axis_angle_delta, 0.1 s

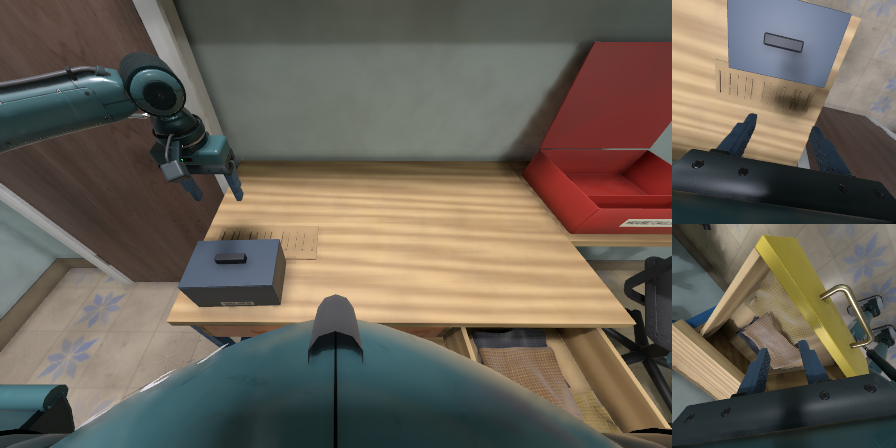R 32 -472 796, 48 -1 -88, -80 42 -44, 41. L 471 239 975, 10 0 -99, 0 100 0, 73. Base. Head 0 49. Camera 107 0 1296, 66 0 -75, 0 -100 0

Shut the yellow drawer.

right position: -0.6 0.1 -0.1; rotation: -0.39 -0.65 0.65 3.8
left position: 0.0 0.0 0.0
base: 0.0 0.0 0.0
